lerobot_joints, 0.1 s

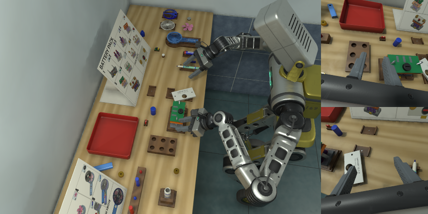R joints 34 41 -31 131 -141 85 30, 467 -144 103, 67 30 -68, 41 -91 1, 80. L joints 85 71 -81 136 -133 66 63, 464 219 155, 77 -13 -62, -17 -99 0, 35. Torso joints 325. Base. Camera 428 860 1224, 10 -55 -83, -99 -17 -1
{"right_j1.pos": 34.1, "right_j2.pos": 40.6, "right_j3.pos": -30.6, "right_j4.pos": 131.2, "right_j5.pos": -140.9, "right_j6.pos": 84.5, "right_j7.pos": 29.6, "right_grip.pos": 73, "left_j1.pos": 85.0, "left_j2.pos": 71.4, "left_j3.pos": -80.7, "left_j4.pos": 136.4, "left_j5.pos": -132.6, "left_j6.pos": 66.4, "left_j7.pos": 63.4, "left_grip.pos": 32, "t1.pos": 325.3, "forward.pos": 0.0, "left.pos": 0.0, "turn_left.pos": 0.0}

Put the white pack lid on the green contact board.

{"right_j1.pos": 37.1, "right_j2.pos": 32.3, "right_j3.pos": -38.7, "right_j4.pos": 127.5, "right_j5.pos": -147.8, "right_j6.pos": 87.8, "right_j7.pos": 32.3, "right_grip.pos": 73, "left_j1.pos": 84.4, "left_j2.pos": 83.9, "left_j3.pos": -79.4, "left_j4.pos": 133.8, "left_j5.pos": -121.7, "left_j6.pos": 51.6, "left_j7.pos": 45.0, "left_grip.pos": 32, "t1.pos": 325.3, "forward.pos": -0.1, "left.pos": 0.0, "turn_left.pos": 0.0}
